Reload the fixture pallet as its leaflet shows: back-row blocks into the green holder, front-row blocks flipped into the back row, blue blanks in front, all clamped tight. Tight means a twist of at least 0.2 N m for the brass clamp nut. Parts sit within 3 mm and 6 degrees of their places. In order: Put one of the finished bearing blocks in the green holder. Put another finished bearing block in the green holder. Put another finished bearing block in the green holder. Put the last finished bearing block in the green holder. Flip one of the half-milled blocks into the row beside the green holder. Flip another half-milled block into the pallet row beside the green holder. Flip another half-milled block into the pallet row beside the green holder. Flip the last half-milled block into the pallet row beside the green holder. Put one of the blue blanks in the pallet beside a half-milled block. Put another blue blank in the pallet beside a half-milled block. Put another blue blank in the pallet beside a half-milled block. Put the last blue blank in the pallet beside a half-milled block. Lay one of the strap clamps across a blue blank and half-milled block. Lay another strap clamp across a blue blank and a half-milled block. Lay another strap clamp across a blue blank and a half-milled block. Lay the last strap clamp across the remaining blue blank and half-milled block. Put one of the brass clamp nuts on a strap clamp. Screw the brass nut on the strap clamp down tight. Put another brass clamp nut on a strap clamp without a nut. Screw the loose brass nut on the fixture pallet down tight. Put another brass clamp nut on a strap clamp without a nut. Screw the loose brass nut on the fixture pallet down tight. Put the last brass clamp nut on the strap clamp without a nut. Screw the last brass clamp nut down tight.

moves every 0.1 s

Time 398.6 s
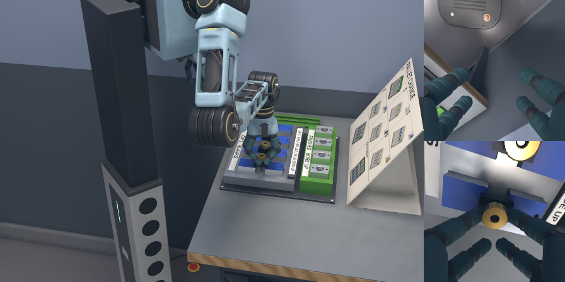C533 R536718557501599487600500507022t519481631i519520631m481509628r481489628e502654497 L492705649500600500441500581052t519534631i519466631m481466631r481534631e419652671

R490500504499574500500
R491500506500574500500
R492500507500574500500
R494500508499574500500
R495500508499570500500e461498550
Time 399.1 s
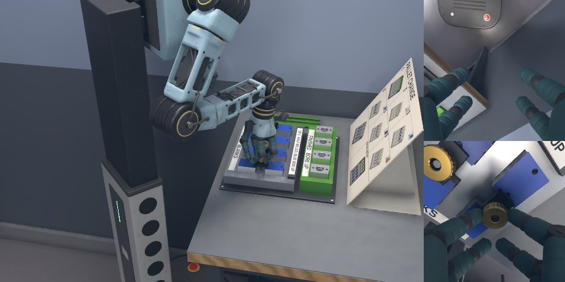C533 R532718559488599493556501417022t519482631i519520631m481509628r481489628e480656514 L492705649500600500441500581052t519534631i519466631m481466631r481534631e419652671

R497499506499550500500e474497536
R498499503499528500500
hold
hold
hold
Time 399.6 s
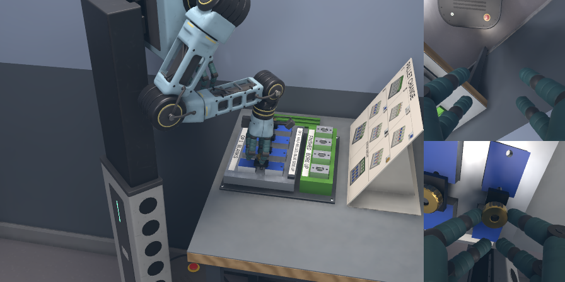C533 R532718561486599499503500400022t519481631i519520630m481509628r481489628e474656523 L492705650500600500441500581052t519534631i519466631m481466631r481534631e419653671

hold
R499500498500491500500t500503499i500496499
R499500496500480500500t500499500i500499500
R500500494501460500500t500498500i500502500m500502500r500498500
R502500492501443500500t500496500i500504500m500505500r500495500e531502457
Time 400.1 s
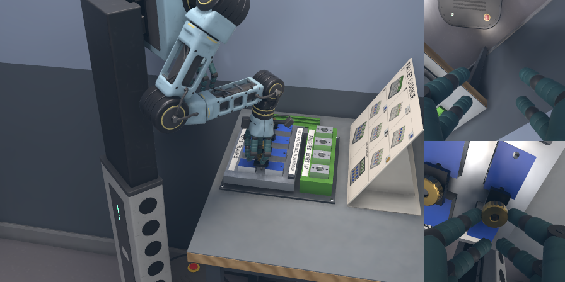C533 R531718560486599497522500402025t519480631i519521631m481509628r481489628e476656519 L492705650500600500441500581052t519534631i519466631m481466631r481534631e419653671

R505500491501432500500t500494500i500507500m500512501r500491501e541501450
R507500491500427500500i500507500m500512502r500490502e547498450
R508500492500425500500t500498500i500503500m500510502r500492502e551495453
R509500494500425500500i500498500r500494501
R510500497500425501500m500504501r500496501
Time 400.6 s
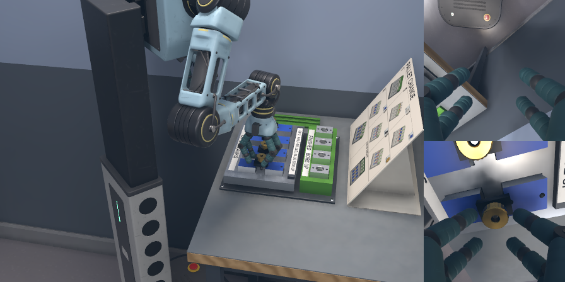C533 R534718557496599487594499467036t519475632i519527631m481523630r481477630e495655501 L492705649500600500441500581052t519534631i519466631m481466631r481534631e419653671

R510500498500425501500i500498500
R510500501500425501500
R509500502500425501500
R508500505500425500500
R507499506500425500500
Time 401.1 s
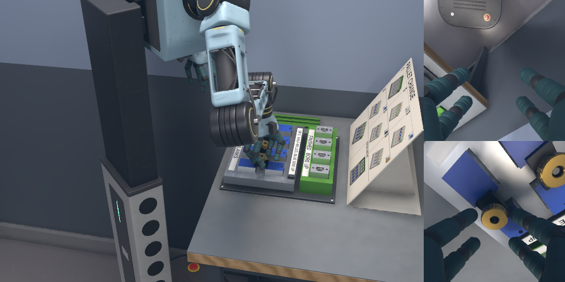C533 R538718558509599489581500559034t519475632i519525631m481525631r481475631e517649491 L492705649500600500441500581052t519534631i519466631m481466631r481534631e419653671

R505499508500425500500
R503499509500425501500
R501500510500425501500
R499500509500425501500
R497500509500424500500
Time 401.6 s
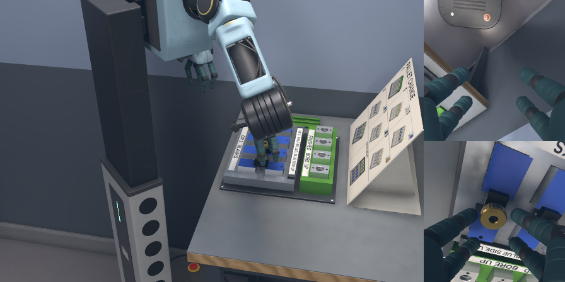C533 R540718562514599503477500597034t519475632i519525631m481525631r481475631e533641488 L492705649500600500441500581052t519534631i519466631m481466631r481534631e419653671

R495500508500424500500
R492499508500425500500
R491499506500425500500
R490499504500425500500
R490500502500424500500
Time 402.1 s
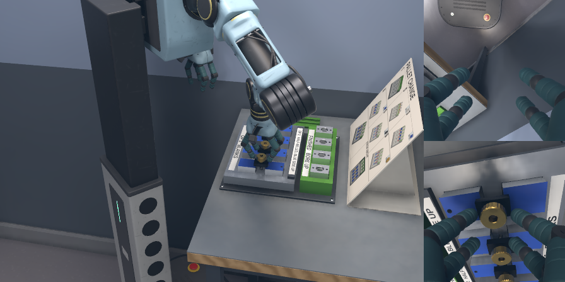C533 R537718565504599513404501526034t519475632i519525631m481525631r481475631e543634488 L492705649500600500441500581052t519534631i519466631m481466631r481534631e419653671

R489500500500424501500
R490500498500428501500
R493499498500448501500
R496499498
hold
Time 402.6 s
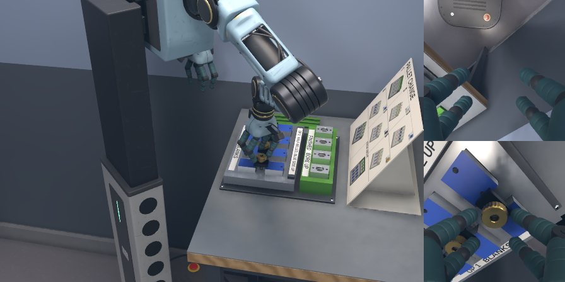C533 R534718565493599512416500446034t519475632i519525631m481525631r481475631e548632490 L492705649500600500441500581052t519534631i519466631m481466631r481534631e419653671

R498500499
hold
hold
Rt500506499i500496500m500495500r500505500
R499500500501502500500
R500500500501504500500t500506500i500496500m500495500r500505500
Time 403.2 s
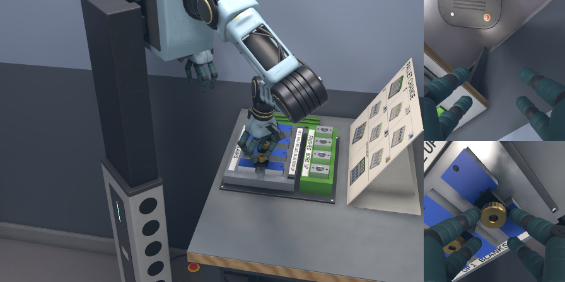C533 R533718565492599511418500442028t519479631i519523631m481522631r481478631e548632490 L492705649500600500441500581052t519534631i519466631m481466631r481534631e419653671

R500500500500508500500t499500500i500496500m500495500r500505500
R501500501500515500500t500499500i500496500m500496500r500504500
R502500501500525500500i500496500r500503500
R504499501500540499500t500505499i500497499m500497499r500503499
R507499501500555499500t500508498i500494498m500493498r500507498
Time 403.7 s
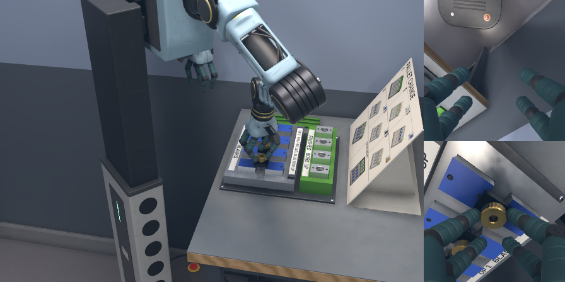C533 R534718565495599513406500466025t519479631i519520631m481516631r481483631e547632489 L492705649500600500441500581052t519534631i519466631m481466631r481534631e419653671

R508500500500565500500
R509500499500569500500t500507498i500493498m500495498r500505498
R508500497500571500500i500492498
R507500495500571500500e479513498
R506500493500572500500
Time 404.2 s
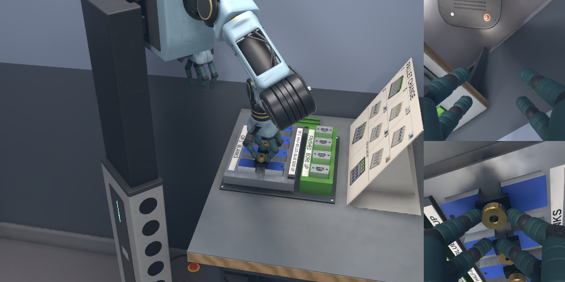C533 R538718565507599511418500557022t518481631i519519631m481510628r481490628e541636488 L492705649500600500441500581052t519534631i519466631m481466631r481534631e419653671

R505500492500572500500
R503500491500572499500
R501500490500572499500
R499500490500571499500
R497500490500571500500
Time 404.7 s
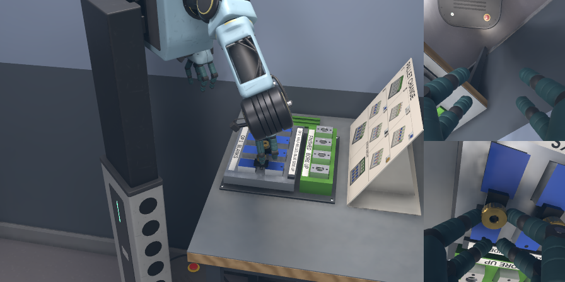C533 R540719561514599500504499600022t518481631i519519631m481510628r481490628e531642488 L492705649500600500441500581052t519534631i519466631m481466631r481534631e419652671

R495500491499572500500
R493500492499572500500
R492500493499572500500
R491500494500571500500
R490500496500571500500
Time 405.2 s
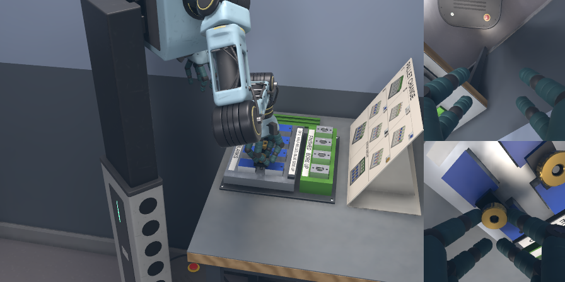C533 R539719558508599489582500558022t518481631i519519631m481510628r481490628e515650491 L492705649500600500441500581052t519534631i519466631m481466631r481534631e419652671

R489500498499571500500
R489500500499572500500
R489500502499572500500
R490500504499571500500
R491500506499571500500
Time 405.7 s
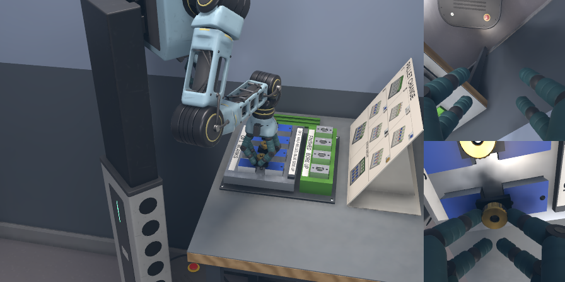C533 R534719557495599488592500461022t518481631i519519631m481510628r481490628e493656502 L492705649500600500441500581052t519534631i519466631m481466631r481534631e419652671

R492500507499571500500
R494500508500571500500e456501548
R496500509500571500500e460497550
R497500509500567500500e465495550
R498500506499549500500e476494538
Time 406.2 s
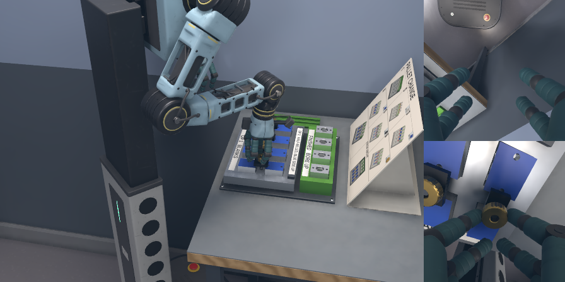C533 R532719561486599498517501401022t518481631i519519631m481510628r481490628e475656521 L492705650500600500441500581052t519534631i519466631m481466631r481534631e419653671

hold
hold
R499500500500503500500
hold
hold
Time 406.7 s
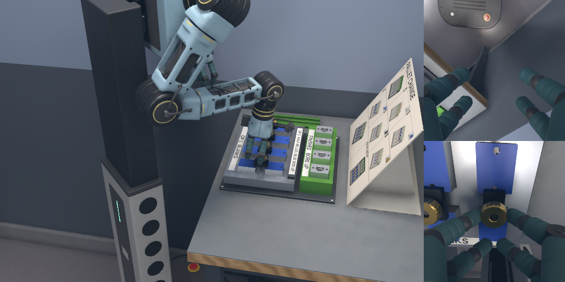C533 R531719562486599502483500401022t518481631i519519631m481510628r481490628e471655526 L492705650500600500441500581052t519534631i519466631m481466631r481534631e419652671

R499500498501491500500t500503499i500496498
R499500497501480499500t500501500i500501500
R500500494501461499500t500498500i500502500m500502500r500498500
R501499492500443500500t500496500i500504500m500505500r500495500e530506456
R503500490500432500500t500494500i500506500m500510501r500490501e540505449
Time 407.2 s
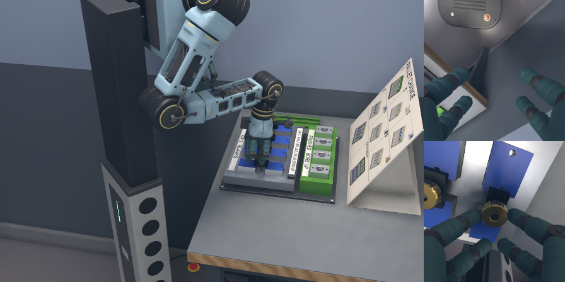C533 R531719561487599498518500402027t519478631i519522631m481512628r481488628e476656519 L492705650500600500441500581052t519534631i519466631m481466631r481534631e419652671

R505500490500427500500t500496500m500511502r500489502e546502448
R507500491500425500500i500502500m500509502r500491502e549498451
R508500493500424501500m500506502r500494502e552494455
R509500495500424501500m500504501r500496501
R510500496500424501500
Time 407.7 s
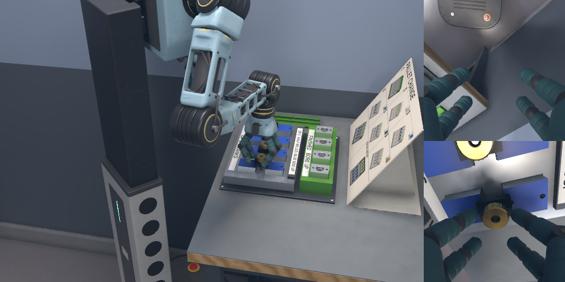C533 R534719557496599487595499468035t519475631i519526631m481523631r481477631e497655500 L492705649500600500441500581052t519534631i519466631m481466631r481534631e419653671

R510500498500425501500
R510500500500425501500
R509500503500425501500
R509500505500425500500
R507500507500425500500
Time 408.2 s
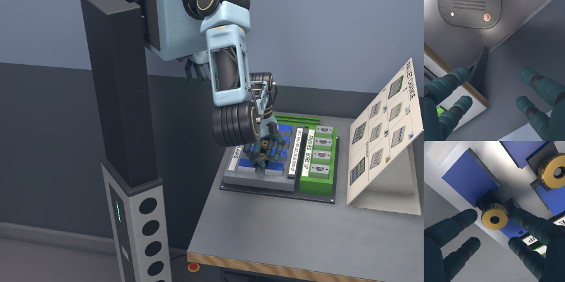C533 R539719558510599490574500568035t519475631i519526631m481524631r481475631e518649491 L492705649500600500441500581052t519534631i519466631m481466631r481534631e419652671

R505499508500425500500
R503499509500425501500
R501499509500425501500
R498500510500425501500
R497500509500425500500
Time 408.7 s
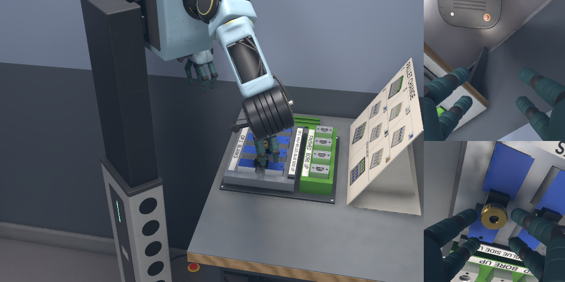C533 R540719562514599502487500599035t519475631i519526631m481525631r481475631e534641488 L492705649500600500441500581052t519534631i519466631m481466631r481534631e419652671

R494500509500425500500
R493500507500425500500
R491499506500425501500
R491499504500424501500
R489499502500424500500
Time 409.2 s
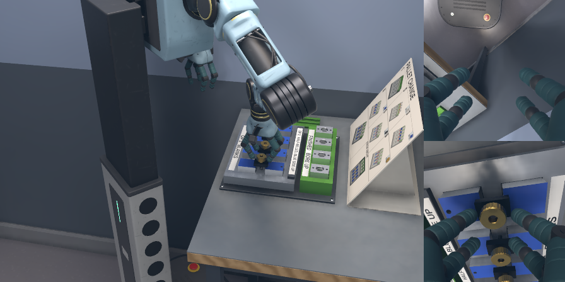C533 R537719565505599513407500536035t519475631i519526631m481525631r481475631e543634489 L492705649500600500441500581052t519534631i519466631m481466631r481534631e419652671

R490500500501428500500
R492500499501448500500
hold
hold
hold
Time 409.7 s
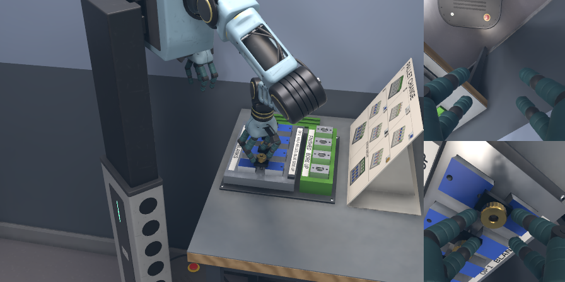C533 R534719565495599513408500461035t519475631i519526631m481525631r481475631e547632490 L492705649500600500441500581052t519534631i519466631m481466631r481534631e419652671

R499499500500499500500
hold
hold
R500500500500501500500t500505500i500495500m500495500r500505500
R500500500500502500500
R500500500500504500500t500505500i500495500m500495500
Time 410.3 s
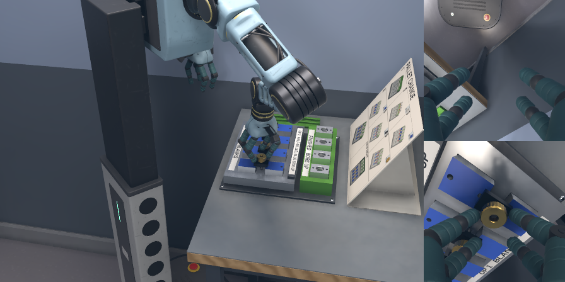C533 R534719565495599513408500461028t519478631i519522631m481521631r481478631e547632490 L492705649500600500441500581052t519534631i519466631m481466631r481534631e419652671

R500499500500508500500t500505500i500495500m500495500r500505500
R501499500500515500500t500503500i500497500m500498500r500502500
R502500500500525500500t500503499i500495499m500496499r500504499
R505500500500541500500t500504498i500492497m500494498r500506498
R507500499500557500500
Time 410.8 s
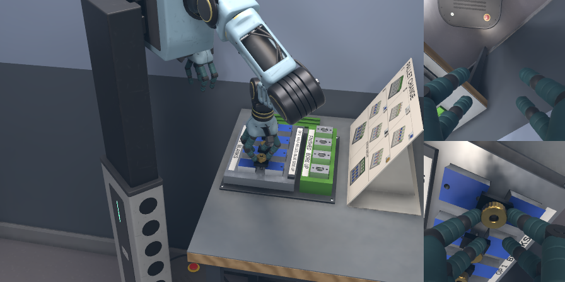C533 R535719566498599514401500486023t518480631i519519631m481516630r481484630e546632489 L492705649500600500441500581052t519534631i519466631m481466631r481534631e419652671

R508500498500567500500t500506498i500491497m500494498r500506498
R508499496500572500500
R507499494500573500500
R506499492500574500500r500501500e477516499
R504500491500574500500
